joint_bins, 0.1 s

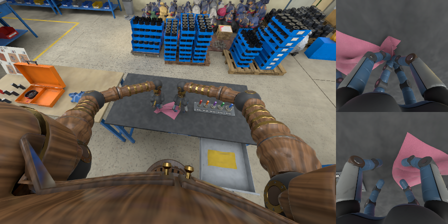R joints 18 65 -105 73 69 -73 20, 681 -23 851, -4 -6 -100, 74 67 -7, 79, tips 0 -49 179, 49 0 179, 0 49 179, -49 0 179. L joints 41 59 -103 84 57 -79 3, 680 196 853, 1 6 -100, -67 74 4, 0, tips 0 12 177, 20 2 179, 2 -3 181, -10 2 181. Torso joints 516. Base. Camera 106 11 1744, 50 7 -86, 15 -99 0

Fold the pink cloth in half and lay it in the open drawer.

127 127 126 127 123 131 131 94 128 130 128 126 128 128 128 125 128 130 128 128 128 128 128 128 128 128 128 0 128 128 128 128 128 128 128 128 128 128 128 128 128 128 128 128
